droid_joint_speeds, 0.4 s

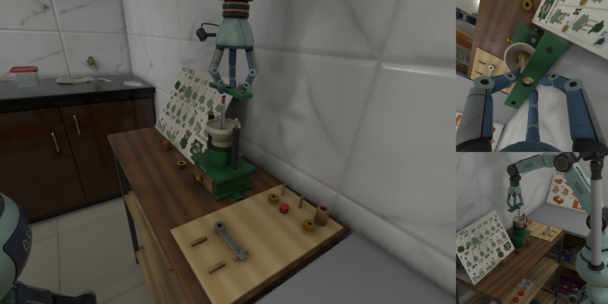R joints 0 25 81 0 66 0, 540 2 275, 0 0 -100, 100 0 0, 32, tips 0 -30 147, 16 13 144, -18 13 144. Torso joints 271. Base. Camera 196 -485 394, 51 73 -45, 83 -55 4

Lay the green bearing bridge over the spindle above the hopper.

[0.01, -0.02, 0.05, -0.01, 0.02, -0.01, 0.88, 0.000, 0.000, 0.000, 0.000, 0.000, 0.000, 0.000, 0.000, 0.000, 0.000, 0.000, 0.000, 0.000]
